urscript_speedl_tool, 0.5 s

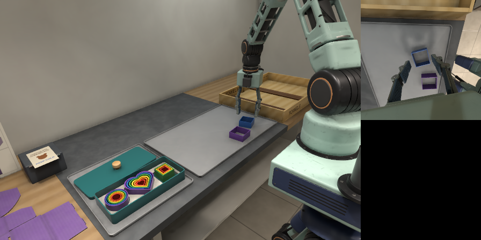R 277 461 987, 0 100 -1, 87 0 -50, 68. Base. Camera 535, -2 44 90, 100 6 0

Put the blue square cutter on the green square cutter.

speedl(in_tool([0.000, 0.003, 0.023, 0.00, 0.00, 0.00]), a=5)
rq_move(129)
set_base([0.000, 0.000, 0.000])
